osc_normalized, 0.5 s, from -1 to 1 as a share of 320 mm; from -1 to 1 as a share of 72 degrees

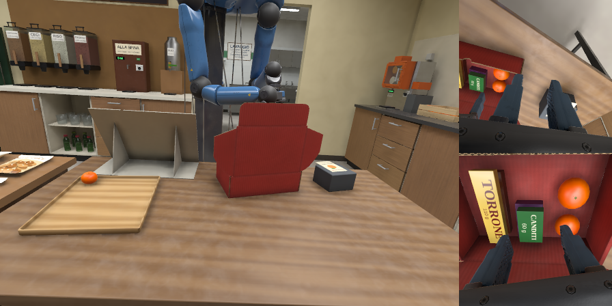R 459 -71 132, 15 -10 -98, 12 99 -8, 64. L 306 122 237, 26 -4 -97, 17 98 0, 34. Base. Camera 1117 -684 424, -78 54 -32, 55 83 6

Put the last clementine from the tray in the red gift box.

[-0.145, -0.431, 0.011, 0.062, 0.096, 0.213, -0.42, 0.000, 0.000, 0.000, 0.000, 0.000, 0.000, 0.27, 0.000, 0.000, 0.000]
